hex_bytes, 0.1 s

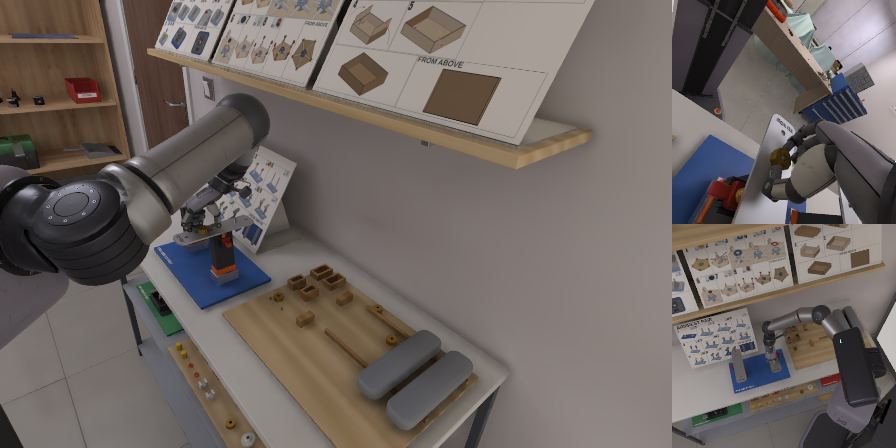R -300 484 832, 0 100 0, -91 0 -41, 13, tips 14 21 91, 14 57 92, 6 37 62, -8 34 55. Base. Camera 655, 3 47 88, 100 -5 0

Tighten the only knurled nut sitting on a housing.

80080080081481385FDB78007E17F580181B7F5800800800800800800800800800
